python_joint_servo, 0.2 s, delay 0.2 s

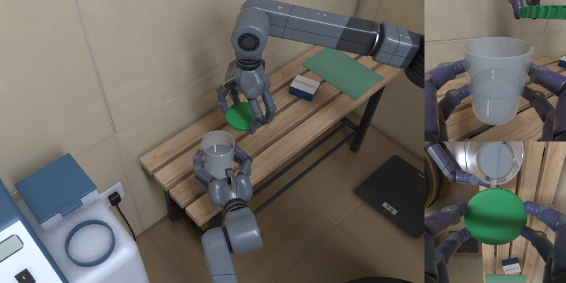R joints 90 24 -81 65 -94 98 -143, 701 -53 694, 0 0 -100, 100 4 0, 81, tips 24 -49 175, 22 51 175, -22 50 176, -22 -48 175. L joints 1 28 -18 109 -144 18 -98, 697 46 594, 88 -46 -14, -46 -89 0, 77, tips 22 49 175, 22 -47 175, -22 -46 175, -22 49 176. Torso joints 288. Camera 162 512 1528, 49 -41 -77, -65 -76 -1
right.servo_j([1.571, 0.427, -1.419, 1.131, -1.634, 1.710, -2.487])
right.gripper.move(0.081)
right.move_thumb(0.024, -0.049, 0.175)
right.move_index(0.022, 0.051, 0.175)
right.move_middle(-0.022, 0.050, 0.176)
right.move_ring(-0.022, -0.048, 0.175)
left.servo_j([0.016, 0.492, -0.320, 1.903, -2.520, 0.306, -1.714])
left.gripper.move(0.077)
left.move_thumb(0.022, 0.049, 0.175)
left.move_index(0.022, -0.047, 0.175)
left.move_middle(-0.022, -0.046, 0.175)
left.move_ring(-0.022, 0.049, 0.176)
torso.move(0.288)

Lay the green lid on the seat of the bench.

right.servo_j([1.514, 0.568, -1.434, 1.153, -1.657, 1.653, -2.475])
right.gripper.move(0.066)
right.move_thumb(0.021, -0.008, 0.163)
right.move_index(0.027, -0.010, 0.153)
right.move_middle(-0.017, -0.011, 0.153)
right.move_ring(-0.017, 0.010, 0.153)
left.servo_j([0.145, 0.385, -0.377, 1.694, -2.570, 0.255, -1.730])
left.gripper.move(0.063)
left.move_thumb(0.022, 0.006, 0.163)
left.move_index(0.022, 0.010, 0.154)
left.move_middle(-0.022, 0.011, 0.153)
left.move_ring(-0.022, -0.012, 0.152)
